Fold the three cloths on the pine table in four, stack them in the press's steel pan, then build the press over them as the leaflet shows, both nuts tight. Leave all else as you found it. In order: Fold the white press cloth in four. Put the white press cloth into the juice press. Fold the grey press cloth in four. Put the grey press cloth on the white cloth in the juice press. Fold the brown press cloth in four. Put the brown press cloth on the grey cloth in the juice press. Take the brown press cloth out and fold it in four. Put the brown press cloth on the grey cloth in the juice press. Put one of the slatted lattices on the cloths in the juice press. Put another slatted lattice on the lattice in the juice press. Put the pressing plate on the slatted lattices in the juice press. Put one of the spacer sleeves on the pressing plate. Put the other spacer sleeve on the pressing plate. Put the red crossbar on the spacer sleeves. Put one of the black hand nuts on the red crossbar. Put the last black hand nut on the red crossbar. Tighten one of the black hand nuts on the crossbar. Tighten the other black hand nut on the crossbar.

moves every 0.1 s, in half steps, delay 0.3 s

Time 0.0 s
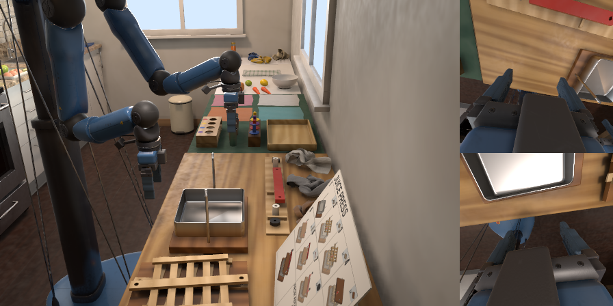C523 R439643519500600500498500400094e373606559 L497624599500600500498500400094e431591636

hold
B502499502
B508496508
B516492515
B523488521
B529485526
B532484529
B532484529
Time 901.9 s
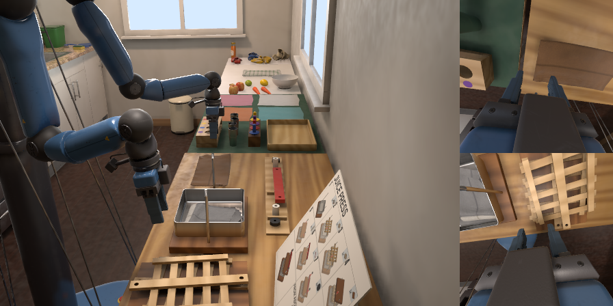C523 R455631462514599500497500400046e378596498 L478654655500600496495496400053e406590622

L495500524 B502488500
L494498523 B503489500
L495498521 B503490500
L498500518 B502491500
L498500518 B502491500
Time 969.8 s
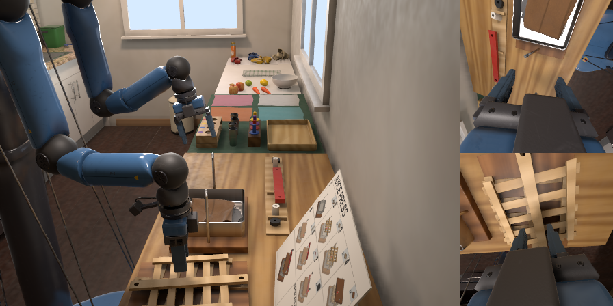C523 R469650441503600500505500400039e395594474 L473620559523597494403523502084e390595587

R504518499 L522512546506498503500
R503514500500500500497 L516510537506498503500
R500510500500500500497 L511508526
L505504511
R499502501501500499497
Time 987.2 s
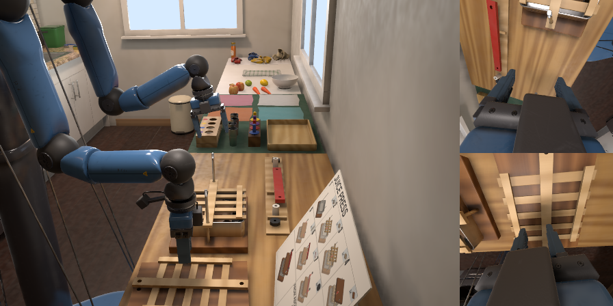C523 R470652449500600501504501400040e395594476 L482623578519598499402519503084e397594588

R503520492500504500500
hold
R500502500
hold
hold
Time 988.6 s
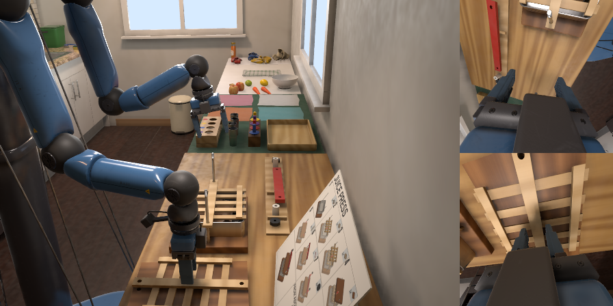C523 R472661443500600500495500400037e398593474 L482623578519598499402519503084e397594588

R500516500
R500518500
R500512500
R500508500
hold
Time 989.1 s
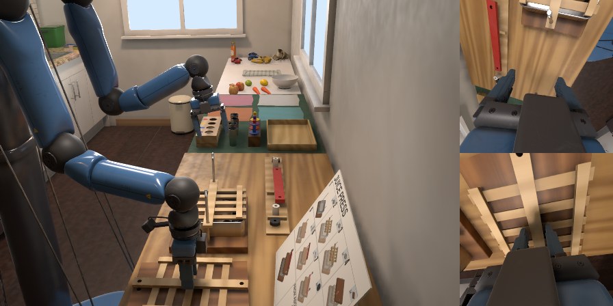C523 R472665443500600500495500400037e399593474 L482623578519598499402519503084e397594588

hold
R497498500500500500463
hold
R500500500
hold
hold
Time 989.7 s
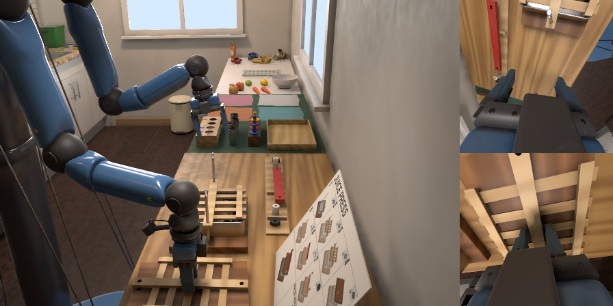C523 R472666443500600500495500400037e399593474 L482623578519598499402519503084e397594588

hold
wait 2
R500494500
R500486500
R500478500
R499470501
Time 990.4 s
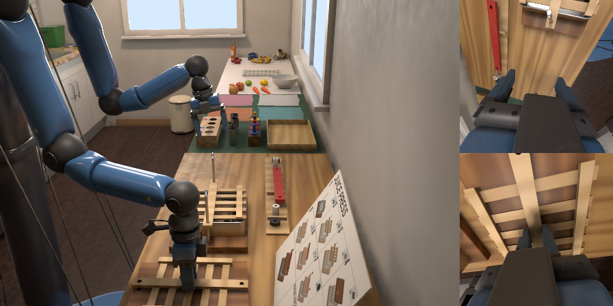C523 R472666443500600500495500400025e399593473 L482623578519598499402519503084e397594588

R499460501500496500500
R500454500499490499500
R501446499499482499500
R501436501500476497500
R501430501500476497500
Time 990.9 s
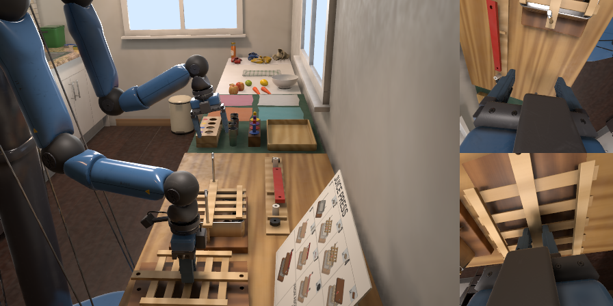C523 R472658443501600500497500400025e398594474 L482623578519598499402519503084e397594588

R500432500499476496500
R501438499499474496500
R501446501500474497500
R503454503499474496500
R503462506499474496500
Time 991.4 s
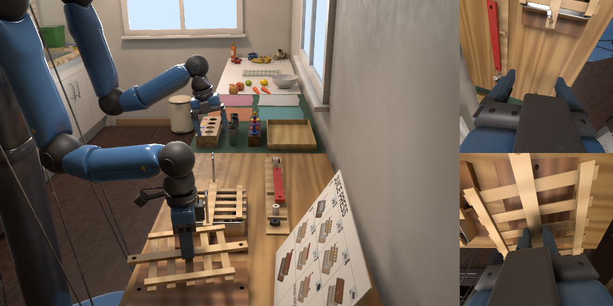C523 R472642443504600500517499401025e397594474 L482623578519598499402519503084e397594588

R503466511497474497500
R504466516496476496500
R505470520497476494500
R504472524499474496500
R504476527499474496500
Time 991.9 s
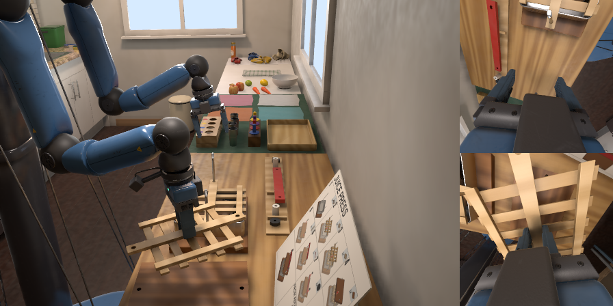C523 R473630445507600500541497409025e397594474 L482623578519598499402519503084e397594588

R504482527497474494500
R504488527497474497500
R502490528497476497500
R504492530497476497500
R504496535497474500500
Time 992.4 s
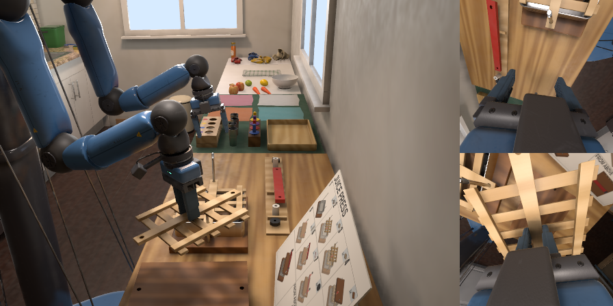C523 R474623452513599499564491424025e396594476 L482623578519598499402519503084e397594588

R505496540497474500500
R505496543497474500500
R505496545497474500500
R503496547497474500500
R503498550497474500500
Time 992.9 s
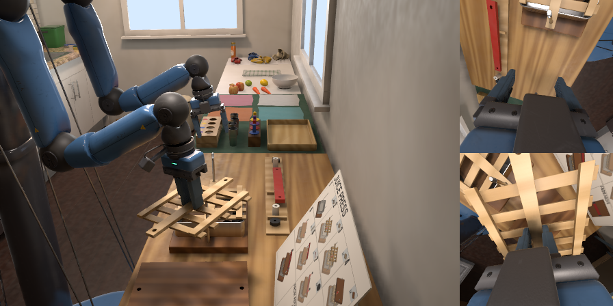C523 R475622460514599500579489440025e395594478 L482623578519598499402519503084e397594588

R503498552497474500500
R503498552497476500500
R505498551497478500500
R506500555499480501500
R506500561500484503500
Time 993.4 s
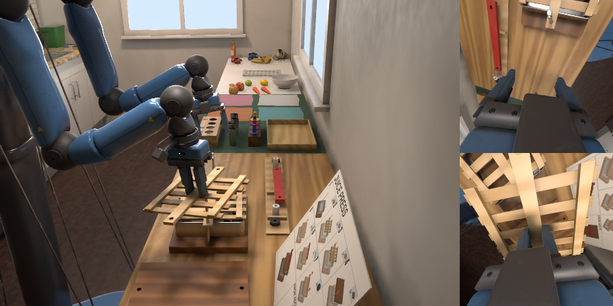C523 R476621474514599500592487463025e395594481 L482623578519598499402519503084e397594588

R506500564499486504500
R504500565497486503500
R506502567500486503500
R506502564500488503500
R506502558500488503500
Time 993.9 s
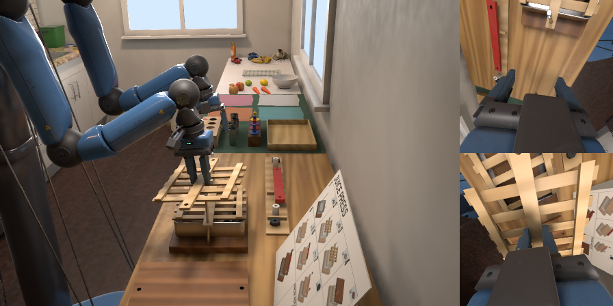C523 R478622492511599500598489481025e398594485 L482623578519598499402519503084e397594588

R506502552500486503500
R505504545500490506500
R504504541500496506500
R504506538500498506500
R505506534501498507500
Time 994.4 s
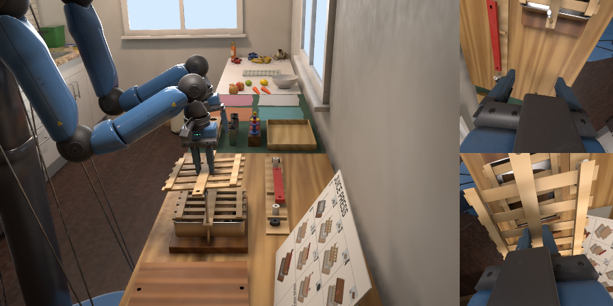C523 R480623508508600500599492494025e403592490 L482623578519598499402519503084e397594588

R502508528501496507500
R502506523501498504500
R503504517500498503500
R501502510500498503500
hold
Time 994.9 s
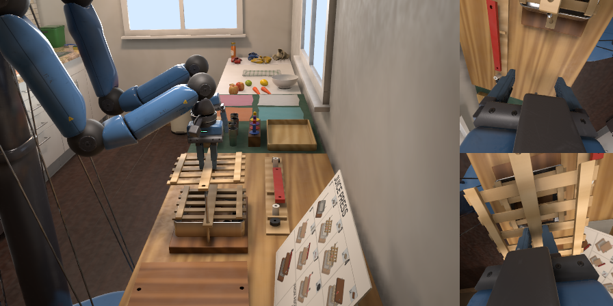C523 R481625517502600500600498496025e407591493 L482623578519598499402519503084e397594588

R499500501
hold
R500498500
hold
hold
hold
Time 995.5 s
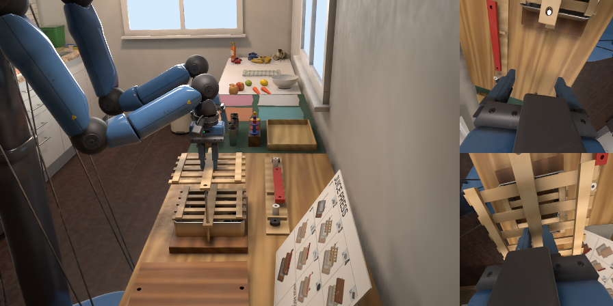C523 R481626520500600500600500497025e409590494 L482623578519598499402519503084e397594588

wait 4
R500500500
R500502500
R499504499
R499506499
R500506500
R500508500
R500508500
R499508501
